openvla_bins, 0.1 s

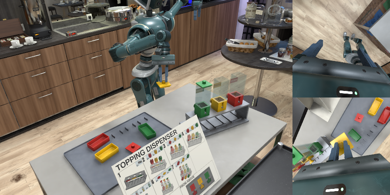R 85 -87 1153, 2 99 15, -99 0 11, 16. L 398 -631 1835, 6 86 50, -42 48 -77, 110. Base. Camera 831, -6 -86 -50

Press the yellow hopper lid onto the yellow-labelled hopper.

147 117 124 128 118 122 0 128 128 128 128 128 128 255 128 128 128
